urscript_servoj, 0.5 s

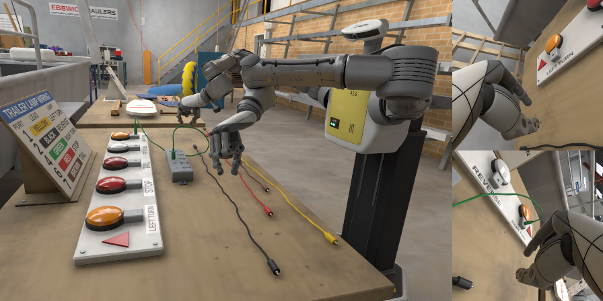R joints 96 53 -87 92 -129 94 -120, 702 -260 114, 0 -57 -82, 97 -18 13, 12, tips 15 31 134, 16 71 136, 7 47 80, -11 44 71. L joints 91 65 -82 95 -131 88 -116, 704 343 124, 4 44 -90, -93 -32 -20, 12, tips 15 -31 134, 17 -71 135, 7 -47 80, -11 -44 71. Torso joints 527. Base. Camera 909 984 370, -29 -91 -29, -96 28 5
servoj([1.6772, 0.9215, -1.5214, 1.6117, -2.2550, 1.6369, -2.0871]) # right
rq_move(225) # right
set_thumb([0.015, 0.031, 0.134]) # right
set_index([0.016, 0.071, 0.136]) # right
set_middle([0.007, 0.047, 0.080]) # right
set_ring([-0.011, 0.044, 0.071]) # right
servoj([1.5905, 1.1318, -1.4302, 1.6652, -2.2821, 1.5406, -2.0165]) # left
rq_move(226) # left
set_thumb([0.015, -0.031, 0.134]) # left
set_index([0.017, -0.071, 0.135]) # left
set_middle([0.007, -0.047, 0.080]) # left
set_ring([-0.011, -0.044, 0.071]) # left
set_torso([0.527])
set_base([0.000, 0.000, 0.0000])

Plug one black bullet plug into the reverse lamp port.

servoj([1.7000, 0.8228, -1.6147, 1.6458, -2.2910, 1.7255, -2.1792]) # right
set_index([0.016, 0.071, 0.135]) # right
servoj([1.5753, 1.2778, -1.5522, 1.7046, -2.3790, 1.4201, -2.3595]) # left
rq_move(225) # left
set_index([0.016, -0.070, 0.135]) # left
set_middle([0.006, -0.047, 0.080]) # left
